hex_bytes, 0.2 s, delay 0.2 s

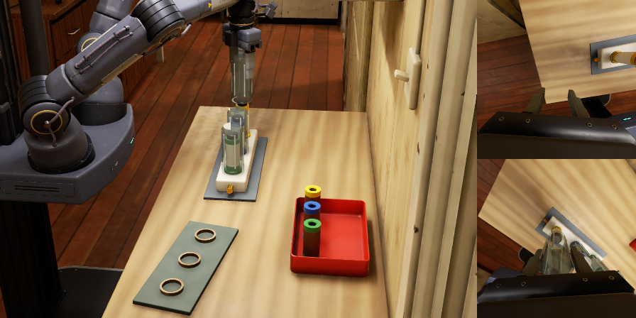R 1 605 1692, 0 100 0, 61 0 -79, 55. L 9 627 1917, 0 100 0, -39 0 -92, 46. Base. Camera 839, -1 46 89, 100 1 0

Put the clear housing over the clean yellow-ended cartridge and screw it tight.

80180B9AC80F80A800976800800800800800800957800800800
